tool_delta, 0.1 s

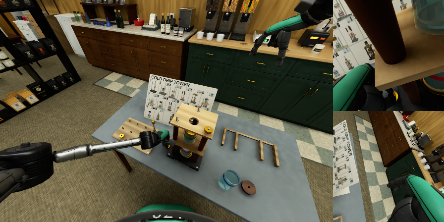R 370 179 455, 12 99 3, -32 1 95, 95, tips 15 -9 124, 24 102 126, 6 102 126, -10 40 66, -21 39 60. L 6 620 340, 23 97 -6, -28 0 -96, 0, tips 15 -37 124, 16 -56 125, 6 -43 74, -10 -40 66, -21 -39 60. Base. Head 0 43. Camera 1389, 0 72 70, 100 0 0

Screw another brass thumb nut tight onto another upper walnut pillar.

R500500500500500500501t500500500i500500499m500500500r500501499l500500500 L497505500t500500500i500500500m500500501r500500500l501500500 B500500500 E499499
